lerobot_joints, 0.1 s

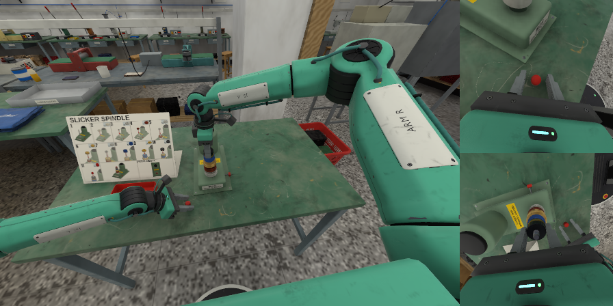R joints 111 13 -114 88 -68 72 162, 604 0 190, 0 0 -100, -100 9 0, 39. L joints 63 55 -93 121 -120 32 4, 495 105 18, 28 -65 -71, -92 -39 -1, 43. Torso joints 633. Base. Head -9 43. Camera 139 -11 609, 72 -11 -68, -15 -99 0
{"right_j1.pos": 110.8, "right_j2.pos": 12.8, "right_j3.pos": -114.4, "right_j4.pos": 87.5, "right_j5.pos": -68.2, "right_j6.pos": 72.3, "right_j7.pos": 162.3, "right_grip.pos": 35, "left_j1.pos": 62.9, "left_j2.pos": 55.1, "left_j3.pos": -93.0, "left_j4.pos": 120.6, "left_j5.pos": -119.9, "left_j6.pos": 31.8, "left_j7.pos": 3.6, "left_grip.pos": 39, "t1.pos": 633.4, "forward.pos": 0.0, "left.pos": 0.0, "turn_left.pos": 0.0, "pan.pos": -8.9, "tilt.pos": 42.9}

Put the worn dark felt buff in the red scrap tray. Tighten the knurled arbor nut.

{"right_j1.pos": 110.9, "right_j2.pos": 12.8, "right_j3.pos": -114.5, "right_j4.pos": 87.6, "right_j5.pos": -68.0, "right_j6.pos": 72.3, "right_j7.pos": 163.6, "right_grip.pos": 26, "left_j1.pos": 62.9, "left_j2.pos": 55.2, "left_j3.pos": -93.0, "left_j4.pos": 120.6, "left_j5.pos": -119.9, "left_j6.pos": 31.8, "left_j7.pos": 3.6, "left_grip.pos": 39, "t1.pos": 633.5, "forward.pos": -0.1, "left.pos": 0.0, "turn_left.pos": 0.0, "pan.pos": -8.9, "tilt.pos": 42.9}
